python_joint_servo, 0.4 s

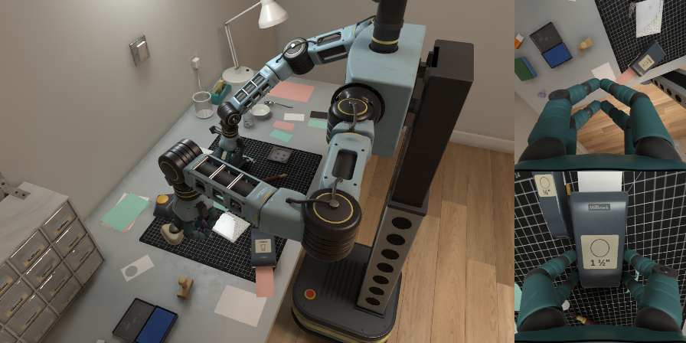R joints 71 1 -113 49 -95 58 -27, 533 -30 782, 8 -2 -100, -16 -99 0, 61, tips 18 -39 131, 19 39 131, -19 39 131, -19 -39 131. L joints 89 101 -86 114 -89 92 -102, 350 471 1046, 0 0 -100, -43 -90 0, 0, tips 18 6 130, 19 -7 131, -19 -6 130, -19 7 130. Torso joints 764. Camera -6 890 1740, 30 -65 -70, -92 -38 -4
right.servo_j([1.241, 0.023, -1.972, 0.850, -1.651, 1.013, -0.468])
right.gripper.move(0.061)
right.move_thumb(0.018, -0.039, 0.131)
right.move_index(0.019, 0.039, 0.131)
right.move_middle(-0.019, 0.039, 0.131)
right.move_ring(-0.019, -0.039, 0.131)
left.servo_j([1.551, 1.770, -1.505, 1.996, -1.547, 1.603, -1.786])
left.gripper.move(0.000)
left.move_thumb(0.018, 0.006, 0.130)
left.move_index(0.019, -0.007, 0.131)
left.move_middle(-0.019, -0.006, 0.130)
left.move_ring(-0.019, 0.007, 0.130)
torso.move(0.764)

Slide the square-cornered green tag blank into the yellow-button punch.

right.servo_j([1.264, 0.042, -1.972, 0.897, -1.653, 1.024, -0.446])
right.gripper.move(0.067)
right.move_thumb(0.018, -0.041, 0.131)
right.move_index(0.019, 0.041, 0.130)
right.move_middle(-0.019, 0.042, 0.130)
right.move_ring(-0.019, -0.041, 0.131)
left.move_thumb(0.018, 0.004, 0.129)
left.move_index(0.019, -0.004, 0.129)
left.move_middle(-0.019, -0.002, 0.129)
left.move_ring(-0.019, 0.003, 0.129)
